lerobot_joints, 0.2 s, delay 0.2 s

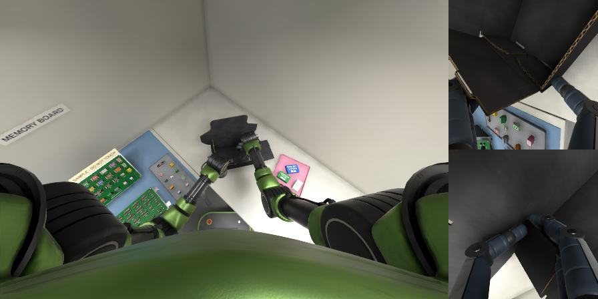R joints -12 11 70 -17 -80 -49, 566 -111 16, 34 35 -87, 29 85 45, 0, tips 0 -3 141, 12 14 148, -12 8 146. L joints -36 -8 102 3 -89 66, 436 55 88, 59 26 -77, -63 -45 -64, 73, tips 0 48 145, 12 -45 147, -12 -39 146. Torso joints 812. Base. Head 0 63. Camera 94 0 938, 45 0 -89, 0 -100 0
{"right_j1.pos": -12.1, "right_j2.pos": 10.7, "right_j3.pos": 70.4, "right_j4.pos": -17.0, "right_j5.pos": -80.4, "right_j6.pos": -49.4, "right_grip.pos": 0, "right_thumb_x.pos": 0.0, "right_thumb_y.pos": -3.3, "right_thumb_z.pos": 141.0, "right_index_x.pos": 11.5, "right_index_y.pos": 13.6, "right_index_z.pos": 148.0, "right_middle_x.pos": -11.5, "right_middle_y.pos": 8.3, "right_middle_z.pos": 146.0, "left_j1.pos": -35.6, "left_j2.pos": -7.8, "left_j3.pos": 101.8, "left_j4.pos": 2.6, "left_j5.pos": -88.8, "left_j6.pos": 66.4, "left_grip.pos": 58, "left_thumb_x.pos": 0.0, "left_thumb_y.pos": 48.4, "left_thumb_z.pos": 144.9, "left_index_x.pos": 11.5, "left_index_y.pos": -45.0, "left_index_z.pos": 146.6, "left_middle_x.pos": -11.5, "left_middle_y.pos": -38.8, "left_middle_z.pos": 146.3, "t1.pos": 812.4, "forward.pos": 0.0, "left.pos": 0.0, "turn_left.pos": 0.0, "pan.pos": -0.1, "tilt.pos": 63.0}

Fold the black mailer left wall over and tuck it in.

{"right_j1.pos": -12.2, "right_j2.pos": 10.9, "right_j3.pos": 68.8, "right_j4.pos": -16.8, "right_j5.pos": -80.2, "right_j6.pos": -48.7, "right_grip.pos": 0, "right_thumb_x.pos": 0.0, "right_thumb_y.pos": 3.0, "right_thumb_z.pos": 138.9, "right_index_x.pos": 11.5, "right_index_y.pos": -3.3, "right_index_z.pos": 141.1, "right_middle_x.pos": -11.5, "right_middle_y.pos": -2.7, "right_middle_z.pos": 141.7, "left_j1.pos": -35.8, "left_j2.pos": -7.6, "left_j3.pos": 101.3, "left_j4.pos": 1.6, "left_j5.pos": -88.0, "left_j6.pos": 65.8, "left_grip.pos": 43, "left_thumb_x.pos": 0.0, "left_thumb_y.pos": 41.4, "left_thumb_z.pos": 145.1, "left_index_x.pos": 11.5, "left_index_y.pos": -40.3, "left_index_z.pos": 146.0, "left_middle_x.pos": -11.5, "left_middle_y.pos": -37.4, "left_middle_z.pos": 146.4, "t1.pos": 811.8, "forward.pos": -0.1, "left.pos": -0.1, "turn_left.pos": 0.0, "pan.pos": 0.1, "tilt.pos": 63.0}
